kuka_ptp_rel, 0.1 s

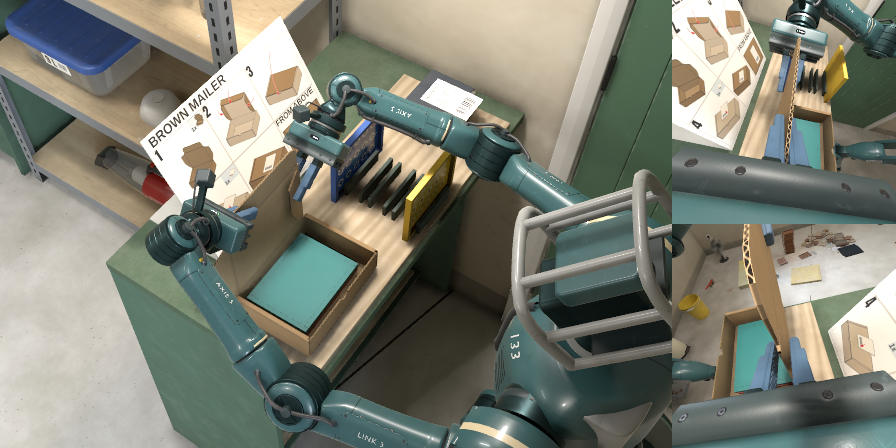R joints 84 19 -56 46 -67 85 -63, 620 -53 183, -2 82 -57, 100 2 0, 16. L joints 86 14 -35 42 -84 96 -57, 621 71 253, 1 -82 -57, -100 -2 1, 2. Torso joints 315. Base. Camera 4 695 1393, 34 -49 -81, -82 -57 0

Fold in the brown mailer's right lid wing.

R: PTP_REL {A1 0.03, A2 -0.07, A3 -0.02, A4 -0.05, A5 -0.01, A6 -0.02, A7 0.03}
R: GRIP(16.0)
L: PTP_REL {A1 0.08, A2 0.00, A3 0.00, A4 -0.18, A5 0.01, A6 0.05, A7 -0.11}
L: GRIP(0.0)
